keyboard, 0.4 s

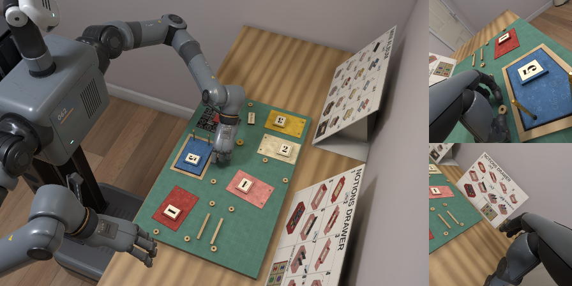R -197 900 367, 0 100 1, 99 0 -13, 96, tips 17 -13 122, 29 106 123, 6 107 125, -18 107 121. L 21 1180 802, 0 100 1, 19 -1 98, 12, tips 17 -26 107, 26 -66 108, 6 -44 75, -13 -40 67. Base. Camera 1205, 0 81 59, 100 0 0

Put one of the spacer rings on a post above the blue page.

L> f7 x2 thumb 0 -2 0 index 0 2 0
